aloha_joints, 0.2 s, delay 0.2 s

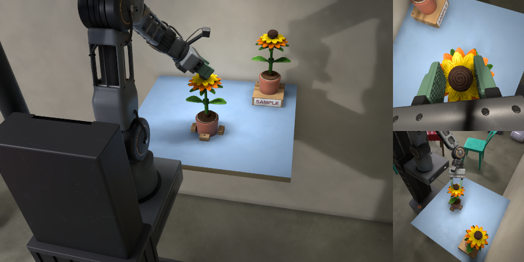R joints 0 5 126 -65 42 -73, 469 -116 1060, 37 -61 -71, -86 -52 0, 43. Torso joints 517. Base. Camera -589 -400 1668, 75 24 -62, 25 -97 -6
[0.007, 0.090, 2.207, -1.135, 0.730, -1.273, 0.46, 0.517, 0.000, 0.000, 0.000]

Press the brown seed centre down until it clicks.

[0.006, 0.065, 2.191, -1.094, 0.748, -1.328, 0.46, 0.517, 0.000, 0.000, 0.000]
